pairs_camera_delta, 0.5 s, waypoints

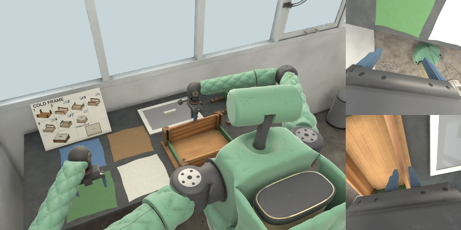R 130 17 1673, 3 77 64, -37 -58 72, 27. L -359 325 1200, 3 77 63, 92 -27 28, 110. Base. Camera 1235, -3 -77 -63

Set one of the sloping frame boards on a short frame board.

R: position x=+59 y=-61 z=+40 rotation rx=+0.4 ry=+14.2 rz=+11.7 | L: position x=+0 y=+0 z=+1 | base forward=+0 left=+0 turn_left=+0.0
